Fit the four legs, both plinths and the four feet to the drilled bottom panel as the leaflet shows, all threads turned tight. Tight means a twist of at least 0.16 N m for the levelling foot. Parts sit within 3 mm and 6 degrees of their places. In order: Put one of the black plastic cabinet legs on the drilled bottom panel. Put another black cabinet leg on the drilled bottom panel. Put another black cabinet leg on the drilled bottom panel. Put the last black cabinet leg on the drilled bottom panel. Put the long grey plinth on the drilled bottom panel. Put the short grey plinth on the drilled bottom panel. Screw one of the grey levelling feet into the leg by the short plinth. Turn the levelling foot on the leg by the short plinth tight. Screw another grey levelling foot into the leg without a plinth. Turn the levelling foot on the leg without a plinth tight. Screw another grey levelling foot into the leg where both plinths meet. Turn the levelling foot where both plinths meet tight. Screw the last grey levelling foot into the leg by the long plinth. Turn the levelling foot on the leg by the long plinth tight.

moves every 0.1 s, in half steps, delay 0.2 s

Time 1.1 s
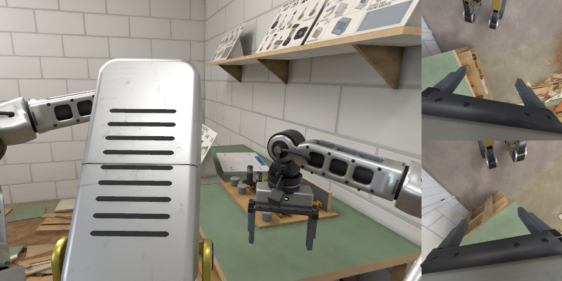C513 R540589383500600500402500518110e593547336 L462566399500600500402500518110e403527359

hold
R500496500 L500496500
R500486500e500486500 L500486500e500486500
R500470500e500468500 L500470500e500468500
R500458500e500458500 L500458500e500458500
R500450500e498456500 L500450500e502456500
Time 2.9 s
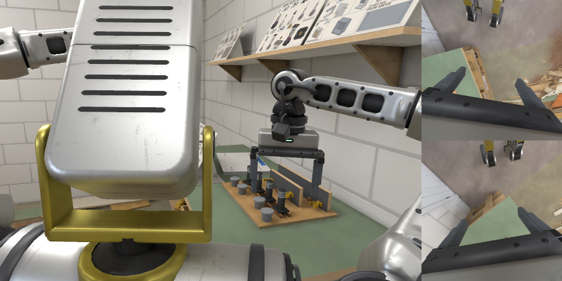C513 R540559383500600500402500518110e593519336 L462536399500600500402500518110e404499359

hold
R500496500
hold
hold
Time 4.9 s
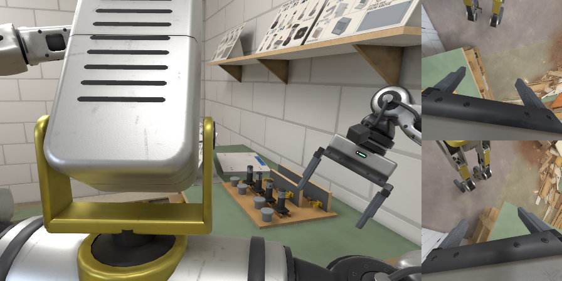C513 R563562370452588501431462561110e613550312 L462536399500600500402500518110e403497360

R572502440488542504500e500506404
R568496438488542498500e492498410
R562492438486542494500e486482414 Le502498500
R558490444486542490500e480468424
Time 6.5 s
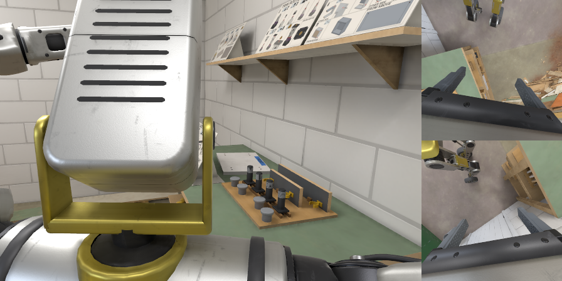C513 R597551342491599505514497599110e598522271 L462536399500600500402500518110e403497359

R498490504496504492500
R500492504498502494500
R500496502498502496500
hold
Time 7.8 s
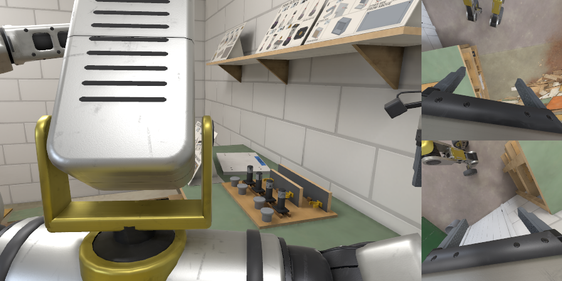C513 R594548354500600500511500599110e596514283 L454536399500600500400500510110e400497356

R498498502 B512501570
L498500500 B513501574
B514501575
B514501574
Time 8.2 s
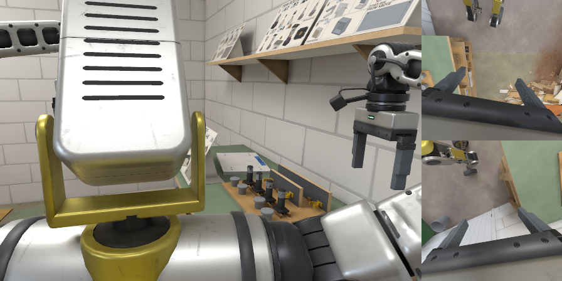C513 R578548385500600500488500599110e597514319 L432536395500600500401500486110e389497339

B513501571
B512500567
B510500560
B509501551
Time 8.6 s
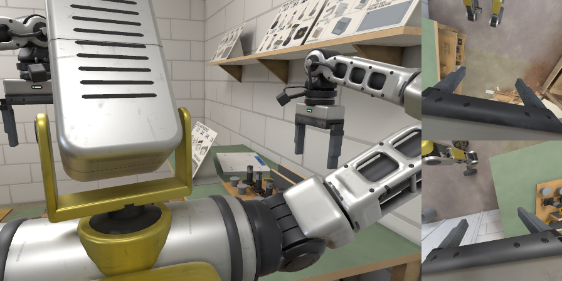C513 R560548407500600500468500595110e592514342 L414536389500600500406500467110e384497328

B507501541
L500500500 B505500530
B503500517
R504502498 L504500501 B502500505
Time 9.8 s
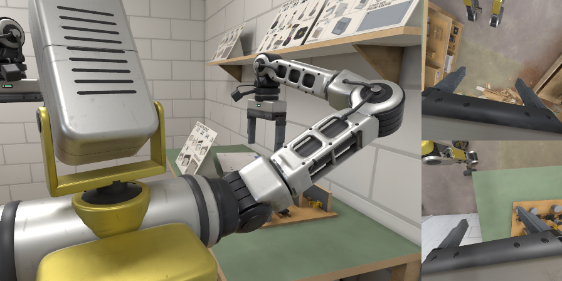C513 R537548438500600500457500590110e575514381 L395536402500600500410500456110e372497335

B563498482
B566499481
B567499480
B567499480
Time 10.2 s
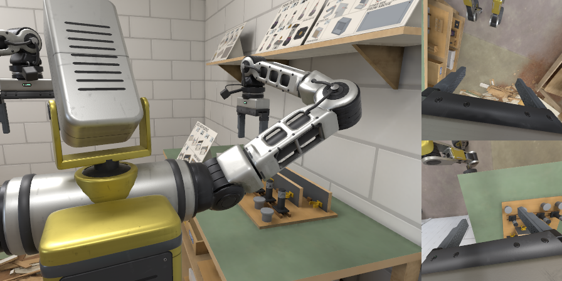C513 R531548459500600500462500592110e566514400 L387536432500600500408500461110e360497366

B567499481
R503500499 B565499481
R500500500 B561499482
B556499484
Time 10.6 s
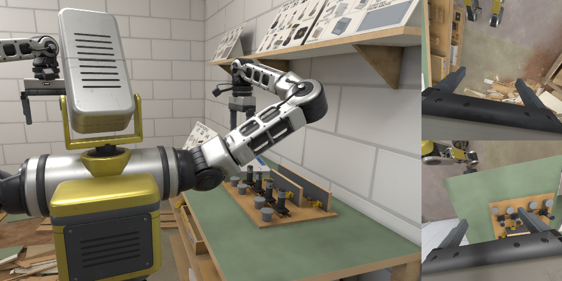C513 R526548480500600500467500594110e559514416 L381536460500600500406500466110e352497392

B550499486
B543499487
B536499489
B528500492
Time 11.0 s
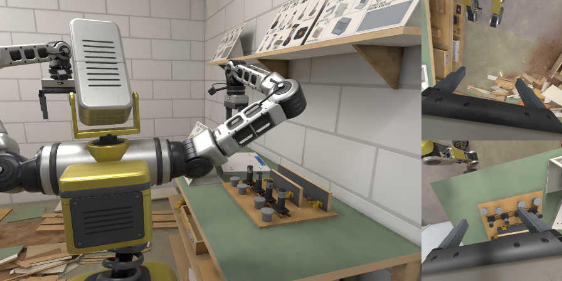C513 R523548501500600500472500596110e552514438 L377536488500600500404500471110e343497426

B519500495
B510500497
hold
hold
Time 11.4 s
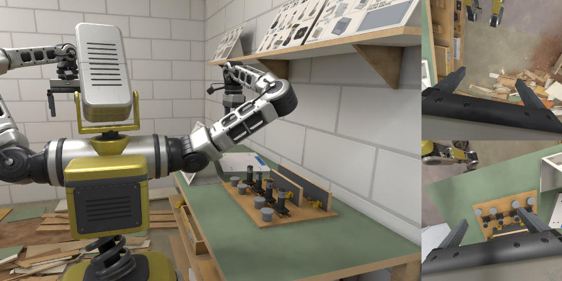C513 R522548508500600500474500596110e550514444 L375536498500600500404500472110e341497436

hold
hold
hold
R524520496500522500460
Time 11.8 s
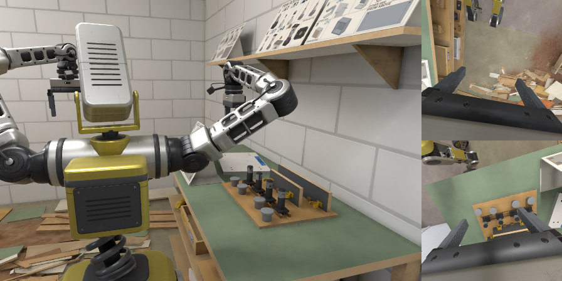C513 R522548507500600500474500596110e550514444 L376536498500600500404500472110e341497436

R551542492500546500460
R571560486500564500463e507518454
R585570486500576500500e501510449
R590572484500580500500e495504455
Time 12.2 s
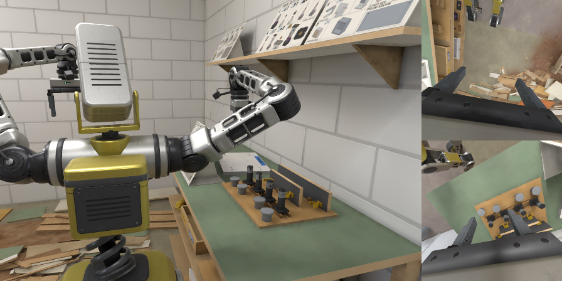C513 R530554507500600500497500600059e551517441 L376536498500600500404500472110e341497437

R590574484501582498500
R590574484501582498500
R590574484500582500500
R592574485499582497500
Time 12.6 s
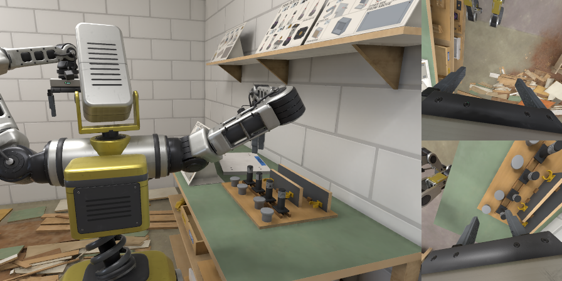C513 R552573503499600500562500579058e551518431 L376536498500600500404500472110e341497437

R588576485499578497500
R563582489501558498500
R539584493501534498500
R519568498501516498500
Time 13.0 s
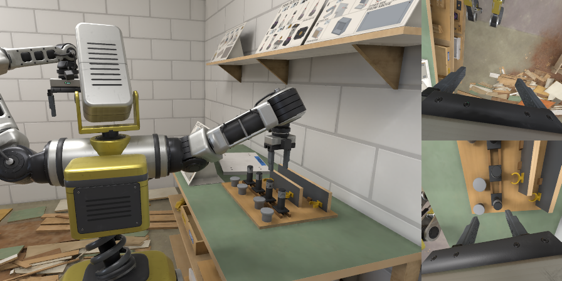C513 R568588500499600500593501538058e551519431 L376536498500600500404500472110e341497437

R506544501
R500522500
hold
hold
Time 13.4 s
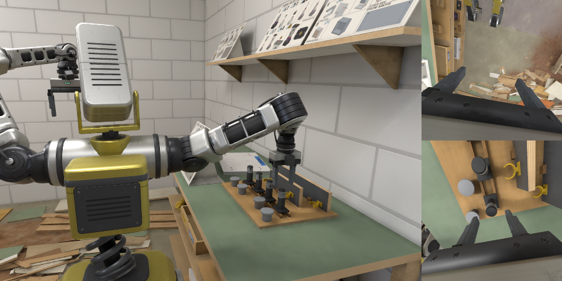C513 R572601499500600500596500527058e553522433 L376536498500600500404500472110e341497437

hold
hold
R499522502
R498546504499498502500
R498562504
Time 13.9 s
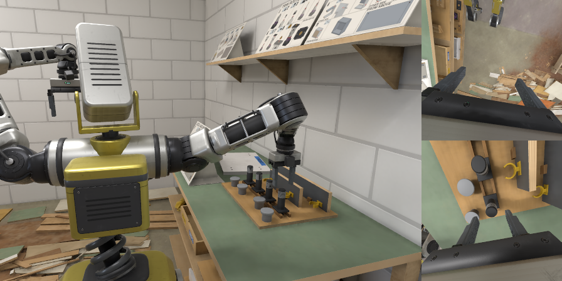C513 R572602499500600500596500527058e553522434 L376536498500600500404500472110e341497437

R501562503500498500500
R500550500
R500532500
R500516500
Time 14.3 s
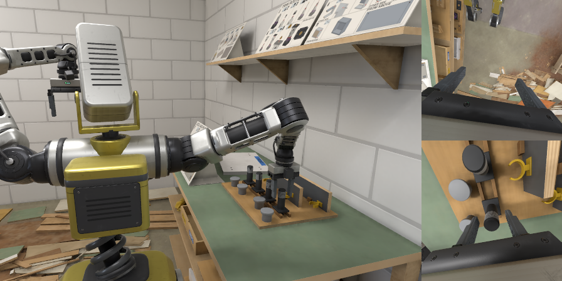C513 R572616500499600500596501529058e556526438 L376536498500600500404500472110e341497437

hold
hold
R500500500500500500460
R500500500500500500460
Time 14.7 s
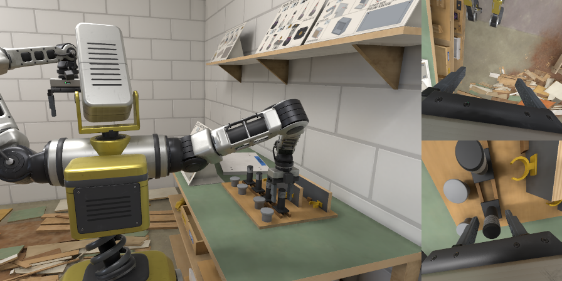C513 R572618500500600500596501529058e556527439 L376536498500600500404500472110e341497437

R500500500500500500460
R500500500500500500473
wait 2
R500470500
R500436500
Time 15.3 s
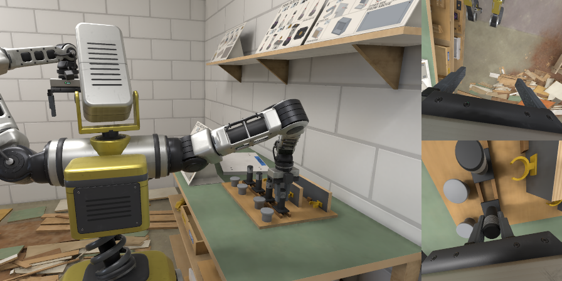C513 R572618500500600500596500529028e556527439 L376536498500600500404500472110e341497437

R498408499501500498500
R497392501e483476471
R496386504500502500500
R493388510
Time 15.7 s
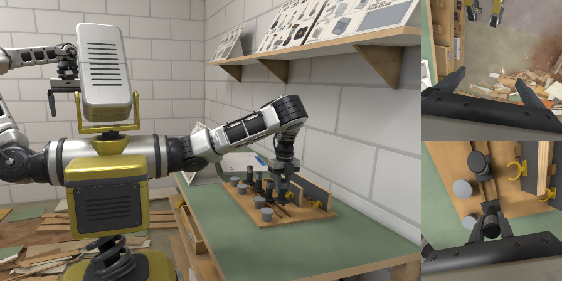C513 R572606500500600500596500529028e554523435 L376536498500600500404500472110e341497437

R488390519498504499500
R483390525500506500500
R480392526499508502500
R480392526499506502500
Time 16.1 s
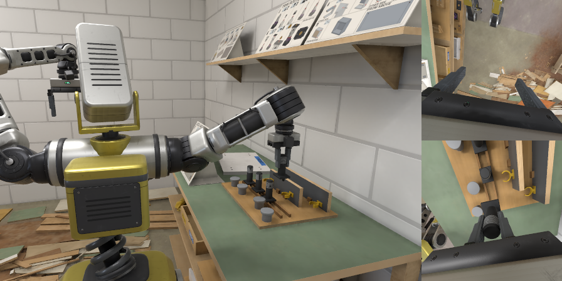C513 R570581502501600500596499527028e550517433 L376536498500600500404500472110e341497437

R481394529500506500500
R481398529500506500500
R485418522500506500500
R490442515
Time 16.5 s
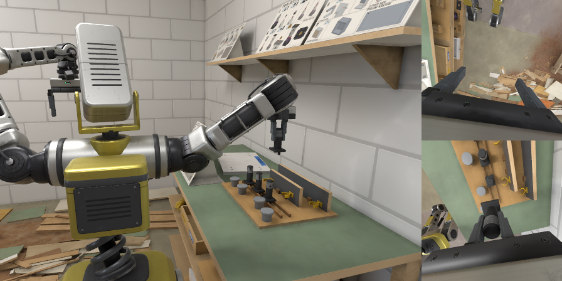C513 R566556508500600500597500522028e547510439 L376536498500600500404500472110e341497437

R496472509
R498492504
hold
hold
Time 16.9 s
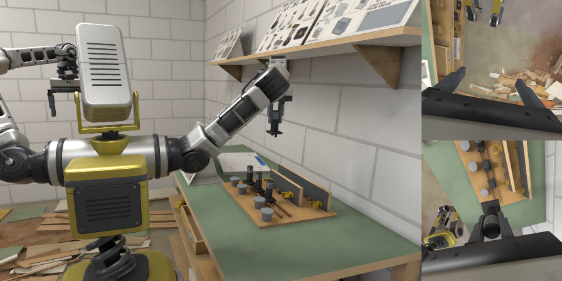C513 R563543511500600500598500520028e543506445 L376536498500600500404500472110e341497437

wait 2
R503502499
hold
R501500498
hold
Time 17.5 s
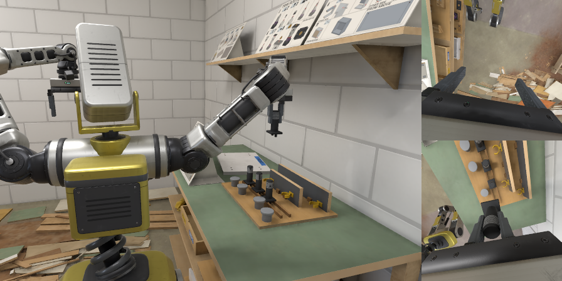C513 R563543511500600500598500520028e543506445 L376536498500600500404500472110e341497437

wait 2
B503500500
B509500500
B517500500
B524500500
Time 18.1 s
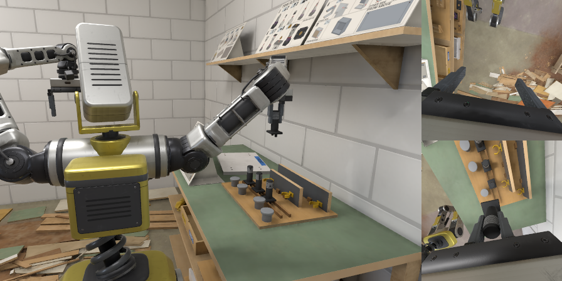C513 R563543512500600500598500520028e543506445 L376536499500600500404500472110e341497437

B531500500
B537500500
B542500500
B547500500
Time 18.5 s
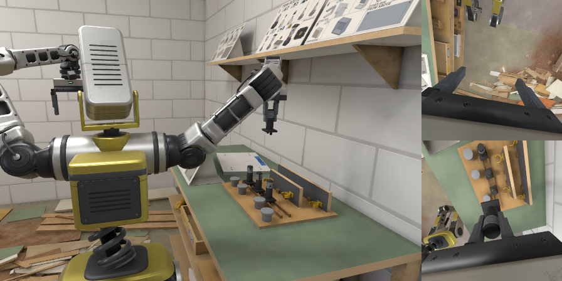C513 R560543523500600500598500520028e540506454 L372536510500600500404500472110e338497447

B553500500
B557500500
B561500500
B564500500
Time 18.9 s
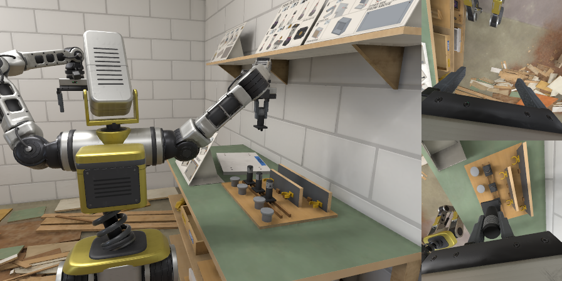C513 R554543544500600500598500520028e535506474 L366536531500600500404500472110e333497467

B567500500
B569500500
B570500500
B570500499
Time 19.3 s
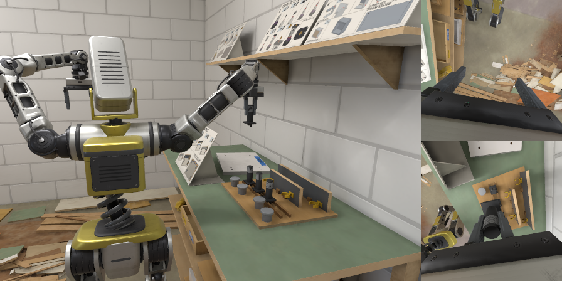C513 R546543572500600500598500520028e527506502 L358536559500600500404500472110e325497494

B570500499
B570500500
B569500500
B567500500
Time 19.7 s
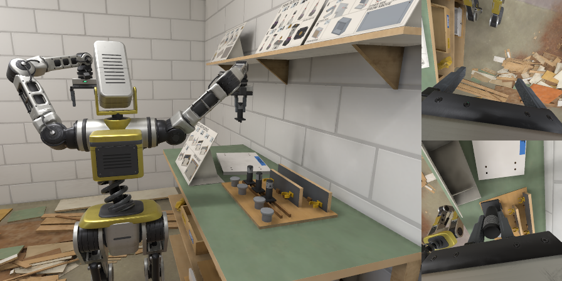C513 R538543602500600500598500520028e518506532 L350536589500600500404500473110e316497524

B564500500
B560500500
B556500500
B551500500
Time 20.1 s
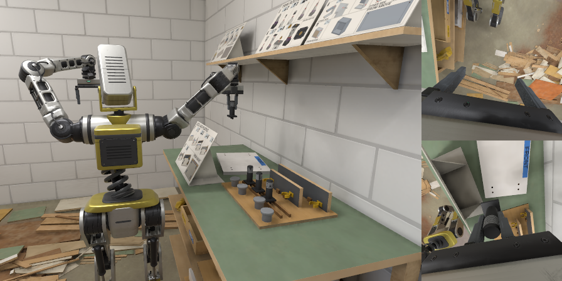C513 R530543631500600500598500520028e510506560 L342536618500600500404500473110e308497553

B546500500
B541500500
B536500500
B529500500
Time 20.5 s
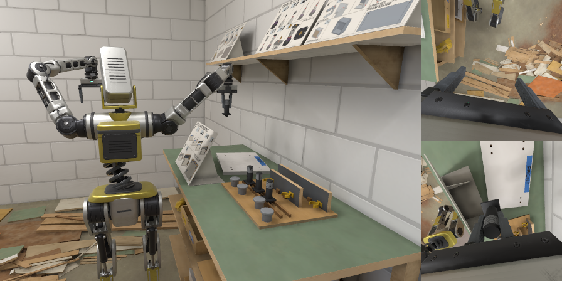C513 R523543654500600500598500520028e503506587 L335536641500600500404500473110e301497579

B523500500
B516500500
B509500500
hold
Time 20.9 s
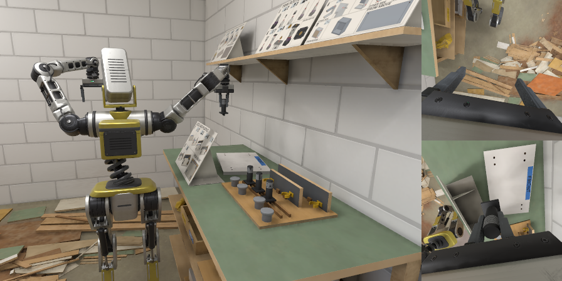C513 R520543663500600500598500520028e500506596 L332536651500600500404500473110e298497588

hold
hold
hold
hold
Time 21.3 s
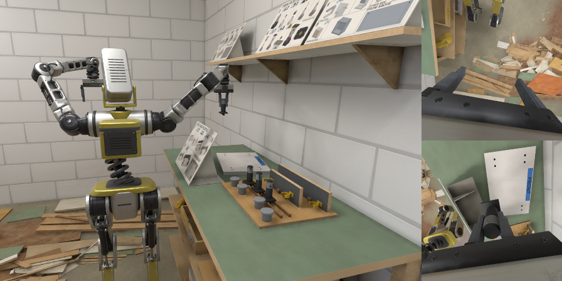C513 R520543664500600500598500520028e500506598 L332536651500600500404500473110e298497590

R502520519500502500500
R506544538
R510566556500504500500
R514578567500506500500
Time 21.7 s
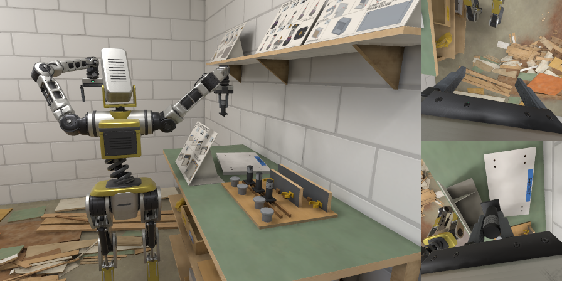C513 R520546667500600500598500519028e500506599 L332536651500600500404500473110e298497590

R512582571502506501500
R511582572503506499500
R511582572501506498500
R512582575500506500500
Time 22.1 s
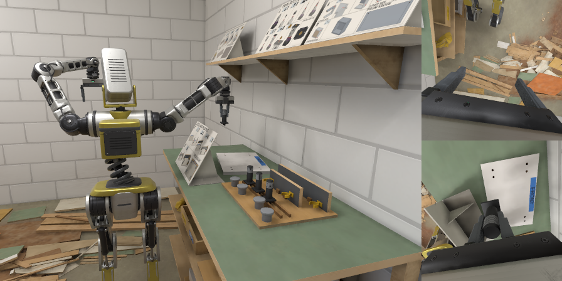C513 R523563682500600500599500515028e503512611 L332536652500600500404500473110e298497590

R512584575502506501500
R513586569503504499500
R509592554503504499500
R506598538
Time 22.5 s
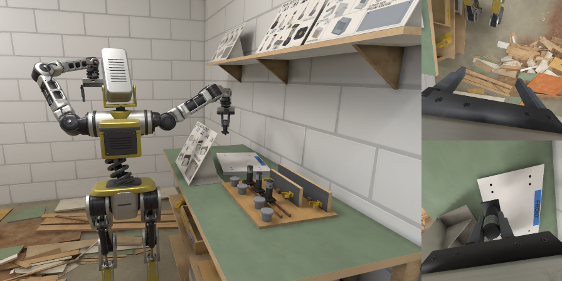C513 R525582698500600499599500510028e504521628 L332536652500600500404500473110e298497590

R503596521
R500586509
R499562502
R498540499
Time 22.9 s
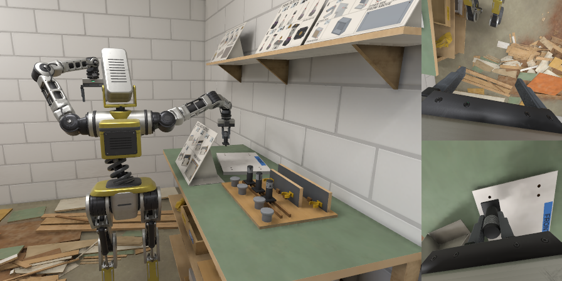C513 R527603705500600500600500509028e503531638 L332536652500600500404500473110e298497590

R497518501
hold
R500498500
hold
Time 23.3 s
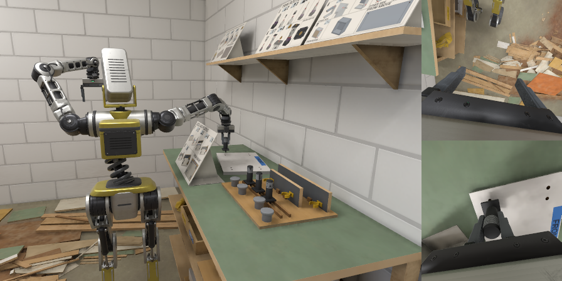C513 R526611705500600500600500509028e504535639 L332536652500600500404500473110e298497590

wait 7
R499500502
hold
hold
hold
R497516501
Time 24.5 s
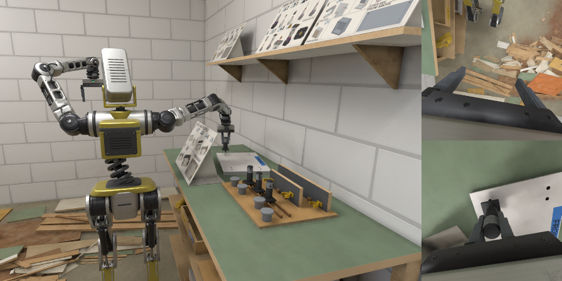C513 R526611705500600500600500509028e504535640 L332536652500600500404500473110e298497590

R497532501499502502500
R498534499
R499526502
R498524499
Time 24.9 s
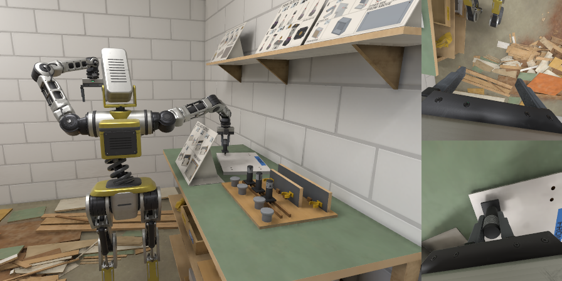C513 R526615705499600500600501508028e503536641 L332536652500600500404500473110e298497590

R500524500
R500516500
hold
hold
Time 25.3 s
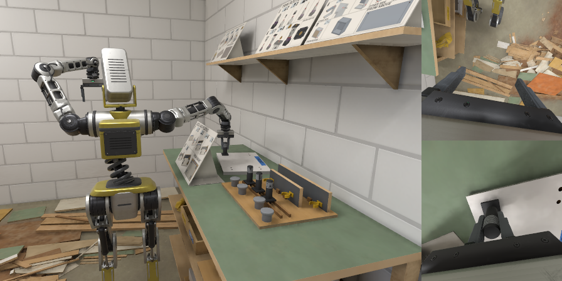C513 R526620705500600500600500508028e503539642 L332536651500600500404500473110e298497590

R488506483
R477506466
R467506453
R467506448
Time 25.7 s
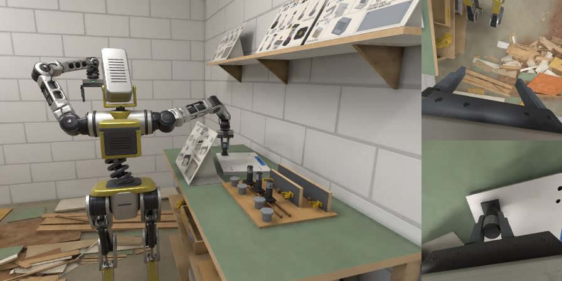C513 R525619704500600501600500508028e504538640 L332536652500600500404500473110e297497590

R467506446
R466508443
R467508444
R471508450
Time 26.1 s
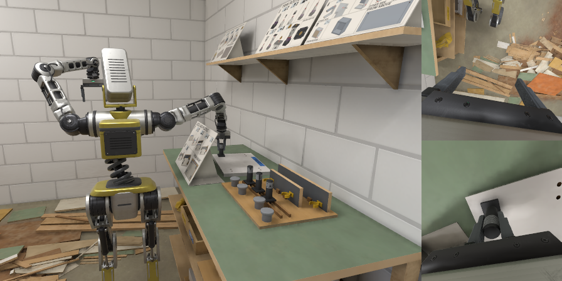C513 R518619695500600503599499511028e508533631 L332536652500600500404500473110e298497590

R480508463
R491508478
hold
R497508487495506502500
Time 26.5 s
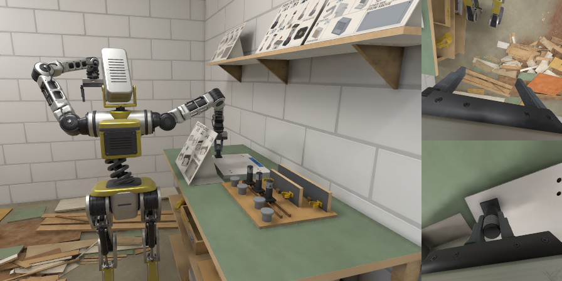C513 R514619689500600503599500511028e508527626 L332536652500600500404500473110e298497590

hold
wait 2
R498508490495506502513
hold
hold
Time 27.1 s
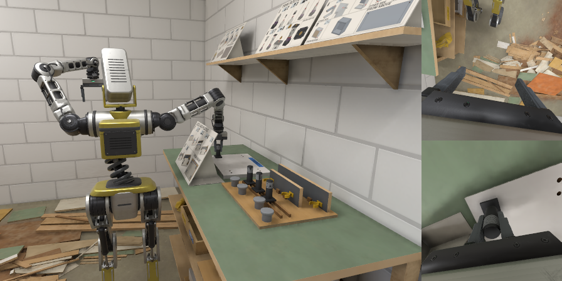C513 R514619688500600502599500511029e508527626 L332536652500600500404500473110e298497590

R501500498
R501486498
R502462501
R501432503498500499500
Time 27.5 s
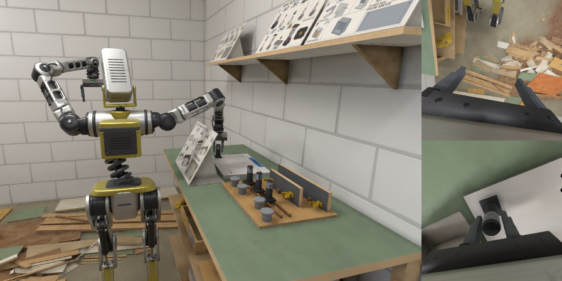C513 R514620687499600500600501508041e508527626 L332536652500600500404500473110e298497590

R499412502
R502402496497500501500
R507400486497498501500
R517422461497496501517
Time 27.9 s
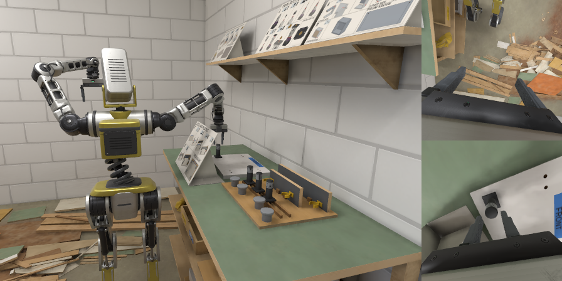C513 R514604687500600499600500508041e506521623 L332536652500600500404500473110e298497590

R527456431497492501500
R535484410497488501500e497474425
R537496402500488500500
R536502404500488500500
